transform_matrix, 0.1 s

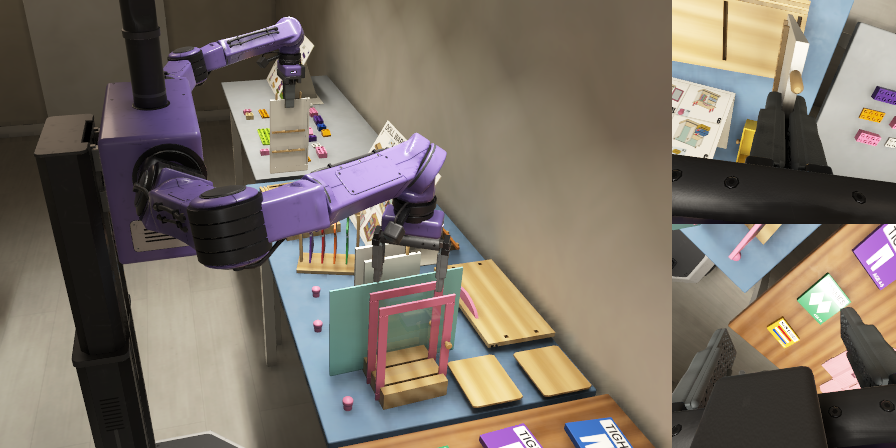R 440 -369 348, 0 0 -100, 87 -50 0, 94. L 435 667 314, -5 -1 -100, -9 100 -1, 8. Base. Camera 85 -1226 962, 22 84 -49, 97 -25 1
right matrix: 0.496 0.869 -0.002 0.440 0.869 -0.496 -0.002 -0.369 -0.002 -0.001 -1.000 0.348; gripper: 0.094
left matrix: -0.995 -0.088 -0.046 0.435 -0.088 0.996 -0.012 0.667 0.047 -0.008 -0.999 0.314; gripper: 0.008
base: 0.000 0.000 0.000

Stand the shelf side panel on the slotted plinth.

right matrix: 0.496 0.869 -0.003 0.440 0.869 -0.496 -0.001 -0.370 -0.003 -0.002 -1.000 0.348
left matrix: -0.995 -0.087 -0.050 0.433 -0.087 0.996 0.001 0.689 0.050 0.005 -0.999 0.280; gripper: 0.000
